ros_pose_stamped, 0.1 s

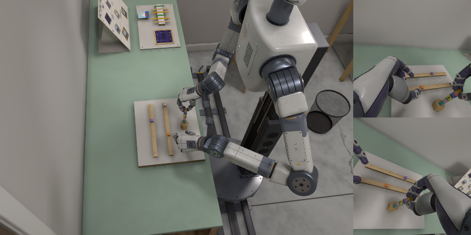R 340 -2 187, 0 1 -100, 95 -32 0, 4, tips 15 38 124, 24 57 125, 7 56 126, -10 43 56, -22 41 51. L 381 133 192, 7 -74 -67, -100 -10 0, 20, tips 15 -22 124, 15 -71 126, 6 -43 74, -10 -41 66, -21 -39 59. Base. Camera 541 828 1388, -10 -55 -83, -99 14 3
right_pose: {position: {x: 0.3398, y: -0.0024, z: 0.1868}, orientation: {x: -0.811, y: -0.585, z: -0.004, w: 0.005}}
right_gripper: {position: 0.0042}
right_thumb: {thumb_x: 0.0151, thumb_y: 0.0376, thumb_z: 0.1239}
right_index: {index_x: 0.0242, index_y: 0.0574, index_z: 0.1250}
right_middle: {middle_x: 0.0068, middle_y: 0.0562, middle_z: 0.1256}
right_ring: {ring_x: -0.0100, ring_y: 0.0432, ring_z: 0.0557}
right_little: {little_x: -0.0218, little_y: 0.0415, little_z: 0.0511}
left_pose: {position: {x: 0.3805, y: 0.1325, z: 0.1917}, orientation: {x: 0.677, y: -0.615, z: 0.300, w: 0.273}}
left_gripper: {position: 0.0199}
left_thumb: {thumb_x: 0.0152, thumb_y: -0.0222, thumb_z: 0.1240}
left_index: {index_x: 0.0150, index_y: -0.0712, index_z: 0.1255}
left_middle: {middle_x: 0.0058, middle_y: -0.0430, middle_z: 0.0738}
left_ring: {ring_x: -0.0101, ring_y: -0.0407, ring_z: 0.0662}
left_little: {little_x: -0.0210, little_y: -0.0394, little_z: 0.0594}
base: {forward: 0.0000, left: 0.0000, turn_left: 0.000}

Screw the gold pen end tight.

right_pose: {position: {x: 0.3394, y: -0.0032, z: 0.1867}, orientation: {x: -0.840, y: -0.542, z: -0.003, w: -0.001}}
right_gripper: {position: 0.0000}
right_thumb: {thumb_x: 0.0165, thumb_y: 0.0497, thumb_z: 0.1197}
right_index: {index_x: 0.0223, index_y: 0.0509, index_z: 0.1222}
right_middle: {middle_x: 0.0063, middle_y: 0.0499, middle_z: 0.1229}
right_ring: {ring_x: -0.0101, ring_y: 0.0435, ring_z: 0.0554}
right_little: {little_x: -0.0213, little_y: 0.0410, little_z: 0.0516}
left_pose: {position: {x: 0.3809, y: 0.1324, z: 0.1915}, orientation: {x: 0.677, y: -0.614, z: 0.300, w: 0.273}}
left_gripper: {position: 0.0200}
left_thumb: {thumb_x: 0.0151, thumb_y: -0.0223, thumb_z: 0.1240}
left_index: {index_x: 0.0148, index_y: -0.0707, index_z: 0.1255}
left_middle: {middle_x: 0.0057, middle_y: -0.0432, middle_z: 0.0741}
left_ring: {ring_x: -0.0101, ring_y: -0.0407, ring_z: 0.0658}
left_little: {little_x: -0.0206, little_y: -0.0395, little_z: 0.0594}
base: {forward: 0.0000, left: 0.0001, turn_left: 0.000}
